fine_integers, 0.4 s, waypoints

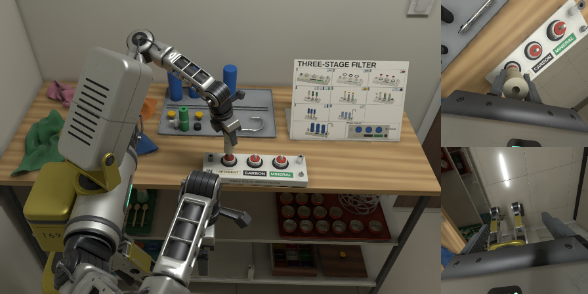R 309 -144 1112, 0 0 -100, 0 -100 0, 110. L 372 357 994, 21 14 -97, 55 -83 0, 34. Base. Camera 343 -675 1938, 0 72 -69, 100 1 1
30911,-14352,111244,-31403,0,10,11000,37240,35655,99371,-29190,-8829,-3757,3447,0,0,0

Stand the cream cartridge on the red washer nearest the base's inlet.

30909,-14354,111244,-31402,-4,9,11000,37369,35825,98555,-29238,-8705,-3763,2372,23,-1,0
